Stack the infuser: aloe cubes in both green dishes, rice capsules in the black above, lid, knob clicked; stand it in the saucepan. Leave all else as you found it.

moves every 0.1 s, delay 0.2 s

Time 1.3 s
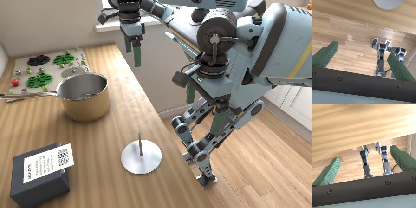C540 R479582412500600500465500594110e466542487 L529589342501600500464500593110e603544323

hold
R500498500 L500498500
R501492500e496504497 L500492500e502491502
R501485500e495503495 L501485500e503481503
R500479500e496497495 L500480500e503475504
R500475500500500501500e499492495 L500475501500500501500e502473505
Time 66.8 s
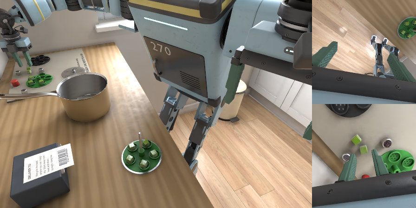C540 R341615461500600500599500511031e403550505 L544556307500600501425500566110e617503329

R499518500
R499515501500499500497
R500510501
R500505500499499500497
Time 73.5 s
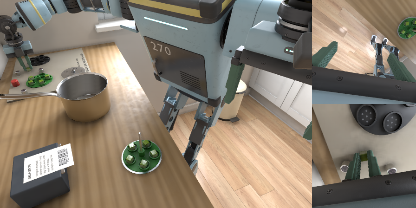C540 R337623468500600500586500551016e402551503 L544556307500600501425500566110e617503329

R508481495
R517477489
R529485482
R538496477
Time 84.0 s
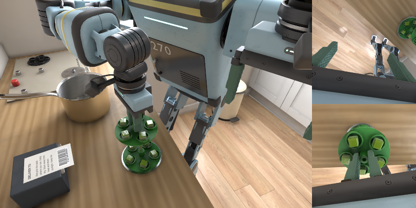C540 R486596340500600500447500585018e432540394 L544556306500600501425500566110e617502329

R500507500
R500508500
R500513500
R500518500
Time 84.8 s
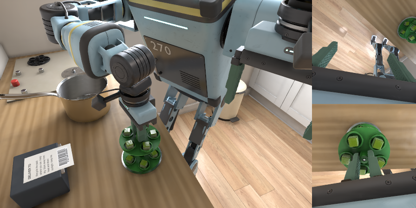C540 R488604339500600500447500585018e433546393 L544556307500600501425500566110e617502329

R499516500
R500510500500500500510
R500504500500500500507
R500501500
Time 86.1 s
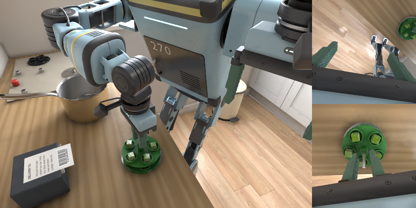C540 R487608339500600500447500585025e433548393 L544556306500600501425500566110e617502329

R473482530502500498500
R466496537502500498500e462496532
R464497540502500498500e461497537
R464491540501500498500e464496540
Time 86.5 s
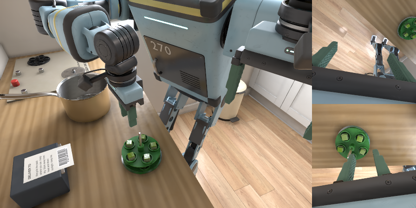C540 R479596349502600501447500585038e424541400 L544556306500600501425500566110e617502329

R465489540502500498500e466497543
R465490540502500498500e470497545
R465494542502500498500
R466498544502500498500
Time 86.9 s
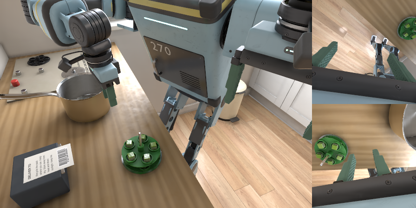C540 R463592367506600503447501585038e407540417 L544556307500600501425500566110e617503329

R467501545
R468501545502500498500
R469500546502500498500e488504559
R470500547502500498500e493500562
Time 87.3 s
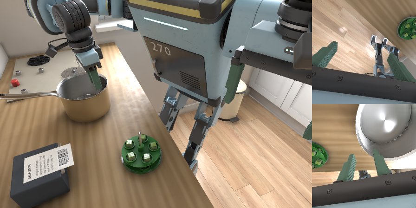C540 R448591387508600504447501585038e396541441 L544556307500600501425500566110e617503329

R472500548
R475500548502500499500
R476500549502500498500
R476501550502500498500
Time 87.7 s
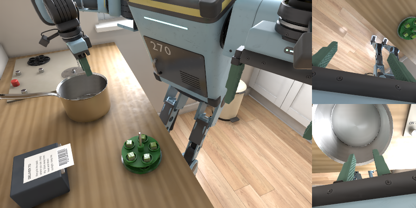C540 R436592408511599506447501585038e393543468 L544556307500600501425500566110e617503329

R479503551502500498500
R481508549502500498500
R484520543502500498500
R488532535
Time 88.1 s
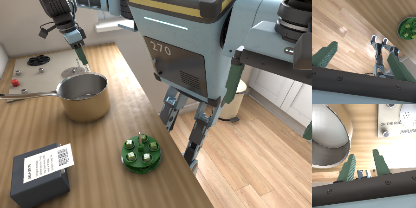C540 R426593430514599508447501585038e399546496 L544556307500600501425500566110e617503329

R492539525502500499500
R495540516
R497531509501500499500
R498519505
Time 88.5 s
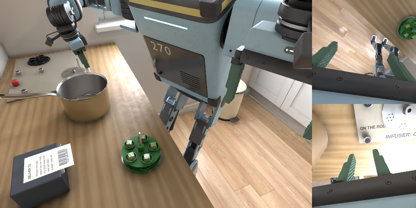C540 R421607444517598511447500585038e409549514 L544556307500600501425500566110e617503329

R499509502
hold
hold
hold
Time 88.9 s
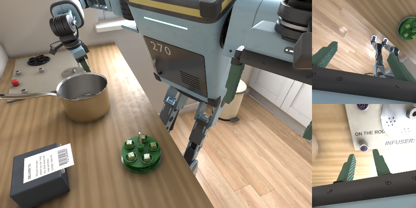C540 R421615446518598511447500585038e411550516 L544556307500600501425500566110e617503329

hold
R500503500500500500497
R500508501500500500496
R500514501
R500517501500500500497
R500515501
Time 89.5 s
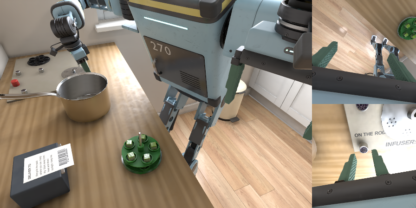C540 R421616446518598511447500585034e410550516 L544556307500600501425500566110e617503329

R500510501500500500497
R500505500
R500501500500500500497
R500500500
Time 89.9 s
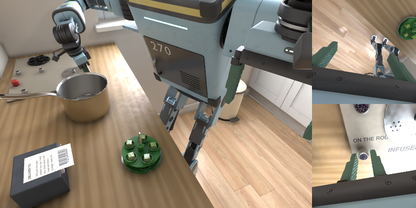C540 R421623446518598511447500585028e410551515 L544556307500600501425500566110e617503329

R500500500500500500497
hold
R500500500500500500497
hold
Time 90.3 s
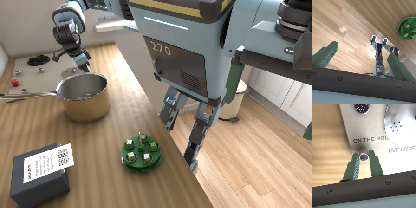C540 R421623446518598511447500585021e410551515 L544556307500600501425500566110e617503329

hold
R500493500500500500496
R499485501500501500509
R492476505500503500500
R483473512500506500500
R471485521500508500500e517498521
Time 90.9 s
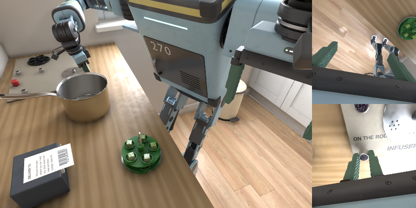C540 R421620446518598511447500585021e410550516 L544556306500600501425500566110e617503329

R461500528500508500500e518500520
R456505530500508500500e516501517
R454503531500509500500
R455502532501509500500
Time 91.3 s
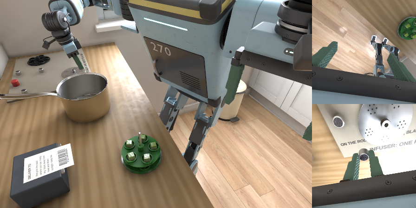C540 R409613455519598509457501590021e418549524 L544556307500600501425500566110e617503329

R455501531501508501500
R455501531501508501500
R455501531500508501500
R455501530500508501500
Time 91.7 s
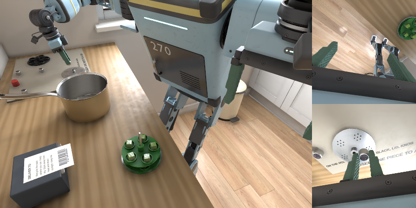C540 R391614467521598506468501595021e421548527 L544556307500600501425500566110e617503329

R455501530501508501500
R454500530501509500500
R455500530500509500500
R458501528500508501500
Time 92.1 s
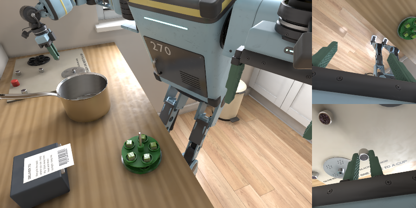C540 R369614483521598504481500598021e419548525 L544556307500600501425500566110e617503329

R462501525501506501500
R472501518501504501500
R483501510501503501500
R492500504
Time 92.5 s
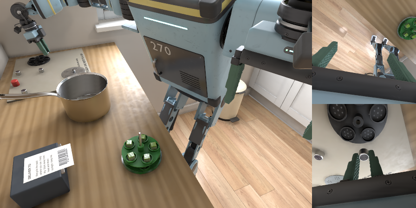C540 R351614496521598500493501600021e412549517 L544556307500600501425500566110e617503329

hold
hold
hold
hold
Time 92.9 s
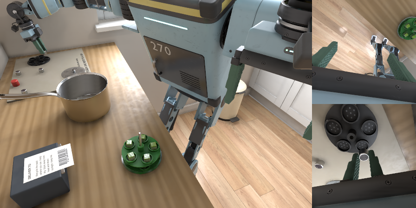C540 R346614498521598501496500600021e409550514 L544556307500600501425500566110e617503329

R500504499
R500508499
R500512500
R500516500
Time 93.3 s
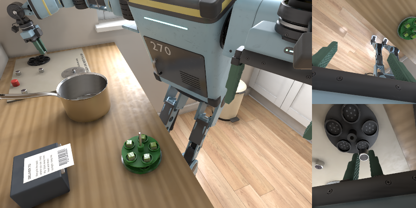C540 R346616498521598501496500600021e409550514 L544556307500600501425500566110e617503329

R500514499
R499509499500500500510
R500504500500500500509
hold
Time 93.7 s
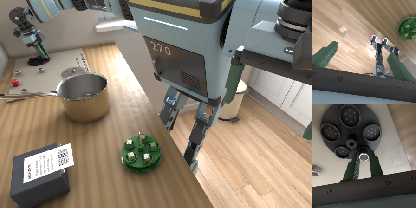C540 R346621498521598501496500600021e408551513 L544556307500600501425500566110e617503329

hold
hold
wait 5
R500495500
R501489499
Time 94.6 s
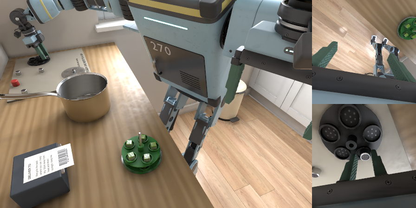C540 R346622498521598501496500600030e408551513 L544556307500600501425500566110e617503329

R502483492500500502500
R504480484500500504500
R507487471499500506500
R510496460499500507508
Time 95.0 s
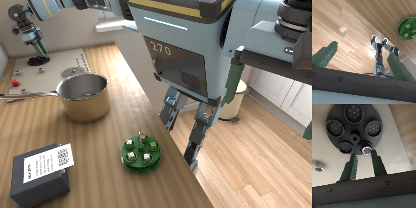C540 R347616496519598501496500600030e409550514 L544556307500600501425500566110e617503329

R511501455500500507500
R511502456500500507500
R510502460499500507500
R509501466499500506500
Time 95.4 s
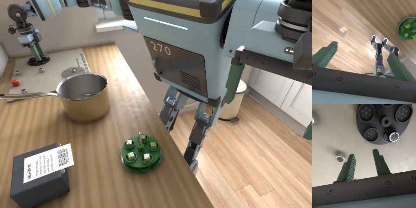C540 R351614478508600501496500600038e412549517 L544556307500600501425500566110e617503329

R506500476499500504500
R504500486
R502501494
R500501498500500500500
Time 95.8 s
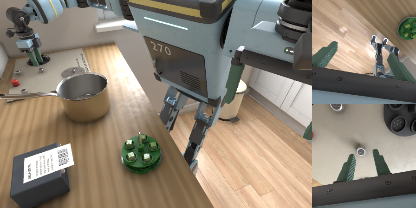C540 R354615465500600500496500600038e411549516 L544556306500600501425500566110e617503329

R500500500
hold
R500501500500500500497
R500504500500500500496
R500508500
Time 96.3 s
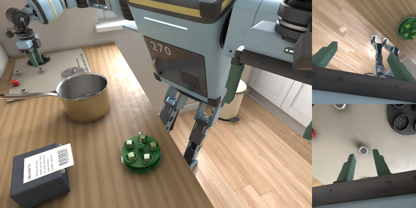C540 R355615464500600500496500600038e411549516 L544556307500600501425500566110e617503329

R500513500500500500497
R500517500
R499515499500500500497
R500510500
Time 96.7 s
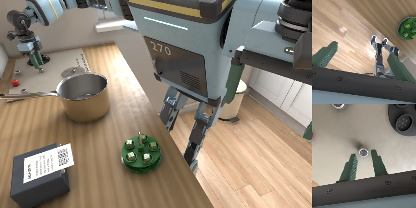C540 R355618464500600500496500600031e410550515 L544556307500600501425500566110e617503329

R500505500500500500497
hold
R500500500500500500497
hold
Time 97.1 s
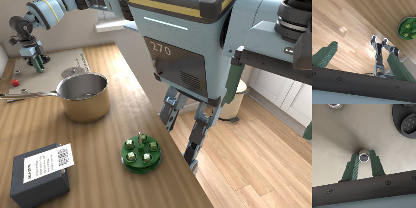C540 R354623464500600500496500600025e410550515 L544556307500600501425500566110e617503329

R500500500500500500497
hold
hold
R500495500
R500489501
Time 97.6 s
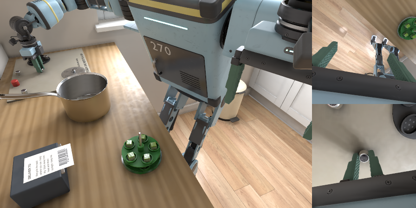C540 R354623464500600500496500600021e410550514 L544556307500600501425500566110e617503329

R497481507500500500496
R492477515500500500509
R486484528
R481495537
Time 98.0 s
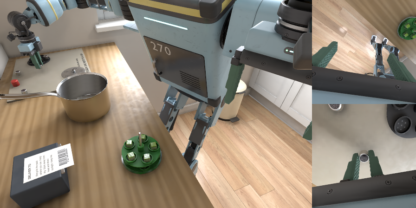C540 R353617466500600500496500600021e410550516 L544556306500600501425500566110e617503329

R481501538
R484502533
R488501524
R493500514
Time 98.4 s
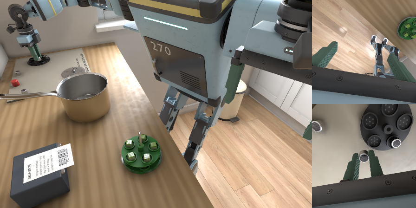C540 R346615481501600500496500600021e412548518 L544556307500600501425500566110e617503329

R497500506
hold
hold
hold
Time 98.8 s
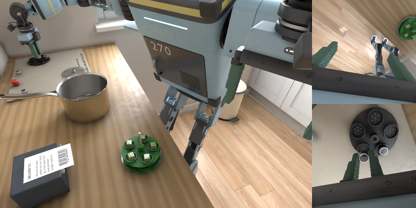C540 R343615487500600500496500600021e412548518 L544556307500600501425500566110e617503329

R500503500
R500508500
R500513499
R500516499
R499514500
